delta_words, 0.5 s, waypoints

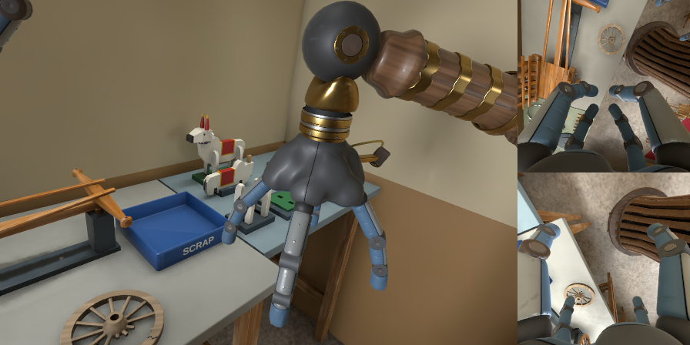R 90 276 365, 1 100 1, -32 1 -95, 195, tips 0 -110 179, 109 0 179, 0 109 179, -109 0 179. L -267 46 267, 0 100 1, 93 -1 37, 36, tips 0 28 179, 28 0 179, 0 -28 179, -28 0 179. Base. Camera 1273, 4 39 92, 99 -11 0

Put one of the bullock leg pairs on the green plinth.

R right 2 down 1 away 5 tipaway 0m500500500 L right 3 away 6 tipaway 0 close 1t500500499i500500499m500500499r500500499 B576421439
